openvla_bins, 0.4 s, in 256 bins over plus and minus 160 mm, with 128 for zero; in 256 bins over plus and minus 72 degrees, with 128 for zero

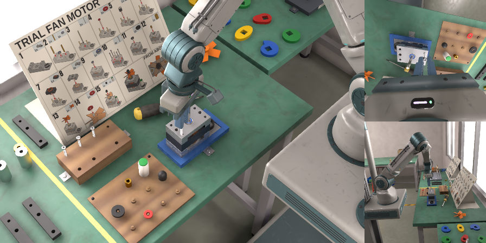R -2 -2 1234, -2 62 78, -53 66 -54, 10. Base. Camera 1117, 0 -62 -78

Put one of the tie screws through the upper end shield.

128 133 135 128 128 128 0 128 128 128
